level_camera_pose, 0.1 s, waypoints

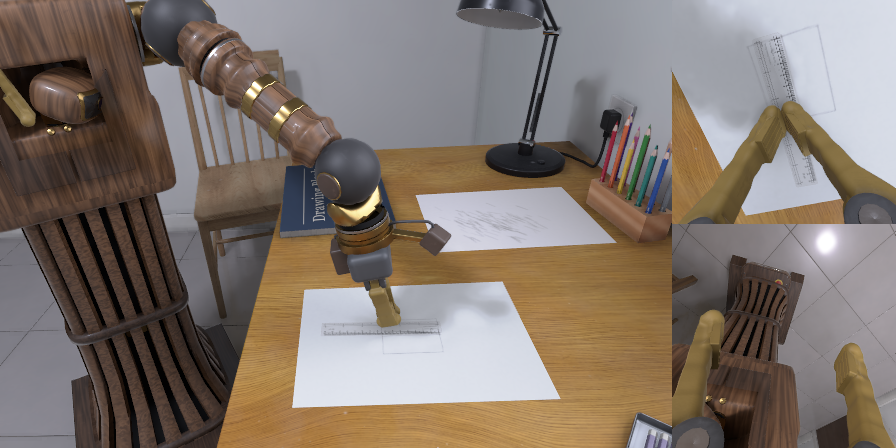R -439 149 525, 0 100 0, -87 0 -49, 100. L 45 411 461, 21 98 -1, -5 0 -100, 0. Camera 437, -3 51 86, 100 6 0
R390537381500600500413500451100 L511603365521598499495500400000

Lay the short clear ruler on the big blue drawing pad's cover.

L511604365521598499495500400001
